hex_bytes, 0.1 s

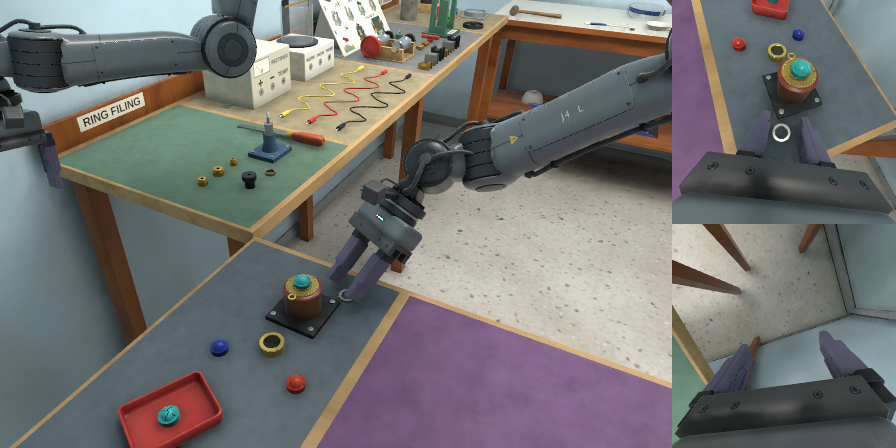R -508 416 699, 3 99 -16, -57 -12 -81, 94. L 19 485 554, -58 72 -38, -55 0 84, 39. Base. Camera 515, 0 57 82, 100 -1 0

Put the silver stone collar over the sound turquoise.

8008008008008008000007E27FA81980080080096A800800800
